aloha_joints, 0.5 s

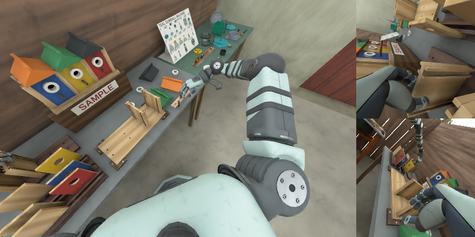R joints 112 33 2 64 -70 -51 -60, 523 -229 958, 1 34 -94, 2 94 34, 24, tips 13 21 104, 18 58 106, 3 58 105, -10 58 102. L joints 129 70 -2 53 -14 -53 -118, 471 628 917, 35 23 -91, -56 83 0, 25, tips 13 -21 105, 19 -59 106, 5 -59 106, -9 -33 54. Torso joints 725. Base. Camera 117 -24 1445, 50 -19 -85, -35 -94 0
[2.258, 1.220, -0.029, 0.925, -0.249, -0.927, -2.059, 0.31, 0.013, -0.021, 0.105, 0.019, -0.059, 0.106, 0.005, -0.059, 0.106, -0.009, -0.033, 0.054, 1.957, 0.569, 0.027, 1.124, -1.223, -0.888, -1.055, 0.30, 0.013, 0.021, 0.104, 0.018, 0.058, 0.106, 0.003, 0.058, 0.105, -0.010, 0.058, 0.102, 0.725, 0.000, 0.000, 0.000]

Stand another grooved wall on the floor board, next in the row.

[2.260, 1.220, -0.030, 0.926, -0.249, -0.927, -2.059, 0.00, 0.016, -0.053, 0.095, 0.017, -0.040, 0.102, 0.003, -0.040, 0.099, -0.009, -0.031, 0.050, 1.957, 0.569, 0.026, 1.124, -1.223, -0.888, -1.056, 0.30, 0.013, 0.020, 0.105, 0.018, 0.058, 0.105, 0.003, 0.057, 0.105, -0.010, 0.058, 0.102, 0.725, 0.000, 0.000, 0.000]
